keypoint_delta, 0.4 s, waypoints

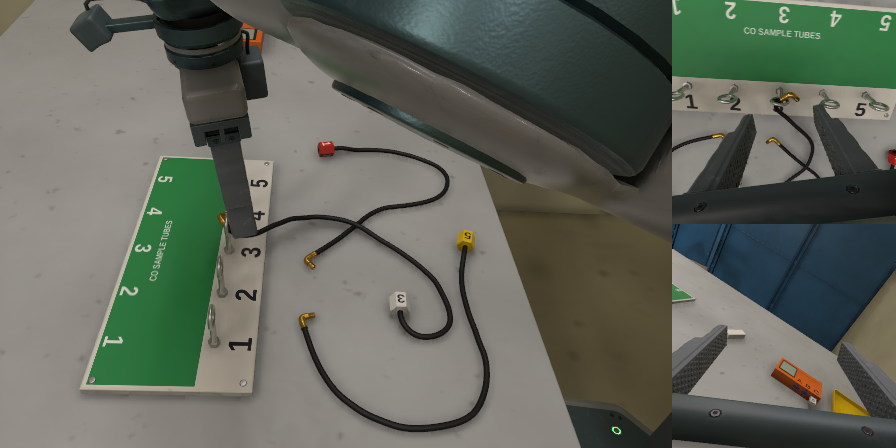R 104 292 945, -96 7 -25, -26 -37 89, 128. L -72 383 456, 12 99 5, -24 -2 97, 67. Camera 463, 5 67 74, 100 -8 0

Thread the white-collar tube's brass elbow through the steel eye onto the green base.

R500500500500499499501499499 L506500509475503473492499512
